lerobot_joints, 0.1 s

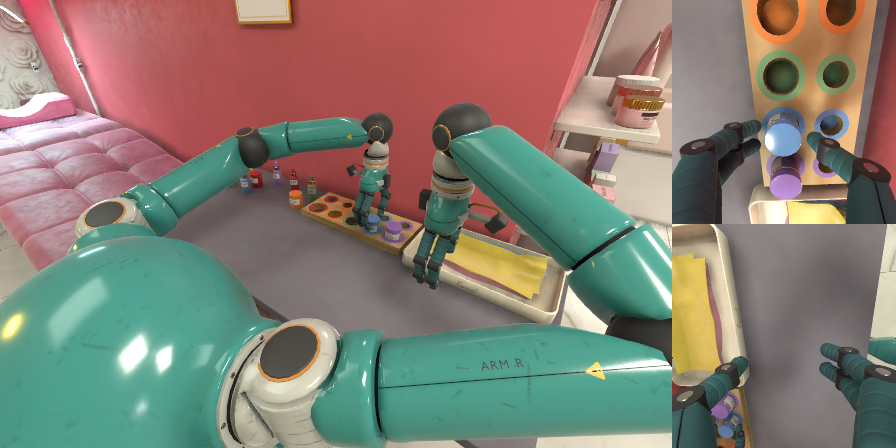R joints 130 93 -58 121 115 -106 -116, 426 -261 143, 9 -1 -100, -100 0 -9, 79, tips 0 -49 146, 12 47 146, -12 47 147. L joints 136 33 -76 64 -80 97 57, 594 -22 59, 0 0 -100, 100 -9 0, 50, tips 0 34 146, 12 -33 147, -12 -33 147. Torso joints 250. Base. Camera -10 -379 503, 65 52 -55, 61 -79 -2
{"right_j1.pos": 130.2, "right_j2.pos": 92.8, "right_j3.pos": -58.0, "right_j4.pos": 121.4, "right_j5.pos": 115.0, "right_j6.pos": -106.0, "right_j7.pos": -115.9, "right_grip.pos": 62, "right_thumb_x.pos": 0.0, "right_thumb_y.pos": -48.7, "right_thumb_z.pos": 145.6, "right_index_x.pos": 11.5, "right_index_y.pos": 47.3, "right_index_z.pos": 146.4, "right_middle_x.pos": -11.5, "right_middle_y.pos": 47.1, "right_middle_z.pos": 146.5, "left_j1.pos": 135.8, "left_j2.pos": 33.4, "left_j3.pos": -76.1, "left_j4.pos": 64.4, "left_j5.pos": -80.2, "left_j6.pos": 97.4, "left_j7.pos": 56.5, "left_grip.pos": 40, "left_thumb_x.pos": 0.0, "left_thumb_y.pos": 33.9, "left_thumb_z.pos": 145.7, "left_index_x.pos": 11.5, "left_index_y.pos": -32.6, "left_index_z.pos": 146.6, "left_middle_x.pos": -11.5, "left_middle_y.pos": -33.4, "left_middle_z.pos": 147.0, "t1.pos": 250.4, "forward.pos": 0.0, "left.pos": 0.0, "turn_left.pos": 0.0}

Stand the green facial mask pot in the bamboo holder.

{"right_j1.pos": 130.2, "right_j2.pos": 92.8, "right_j3.pos": -58.0, "right_j4.pos": 121.4, "right_j5.pos": 115.0, "right_j6.pos": -106.0, "right_j7.pos": -115.9, "right_grip.pos": 62, "right_thumb_x.pos": 0.0, "right_thumb_y.pos": -48.4, "right_thumb_z.pos": 145.6, "right_index_x.pos": 11.5, "right_index_y.pos": 47.6, "right_index_z.pos": 146.2, "right_middle_x.pos": -11.5, "right_middle_y.pos": 47.5, "right_middle_z.pos": 146.5, "left_j1.pos": 137.3, "left_j2.pos": 33.1, "left_j3.pos": -75.6, "left_j4.pos": 62.8, "left_j5.pos": -79.5, "left_j6.pos": 99.0, "left_j7.pos": 55.9, "left_grip.pos": 40, "left_thumb_x.pos": 0.0, "left_thumb_y.pos": 34.2, "left_thumb_z.pos": 145.7, "left_index_x.pos": 11.5, "left_index_y.pos": -32.7, "left_index_z.pos": 146.6, "left_middle_x.pos": -11.5, "left_middle_y.pos": -33.6, "left_middle_z.pos": 147.0, "t1.pos": 250.4, "forward.pos": -0.1, "left.pos": -0.2, "turn_left.pos": 0.0}
